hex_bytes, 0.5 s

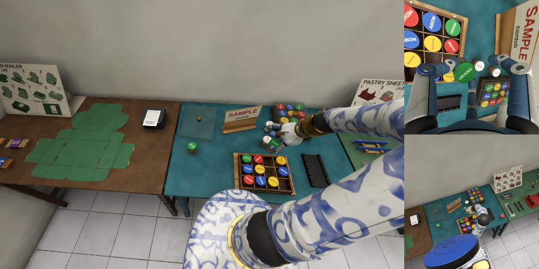R 306 603 401, -25 91 33, 40 -21 89, 55, tips 0 -33 147, 38 22 147, -26 16 147. Base. Camera 795, 0 81 58, 100 0 0

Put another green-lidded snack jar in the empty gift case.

4384237AA8268147A2B76800800800800800800800800800800800800
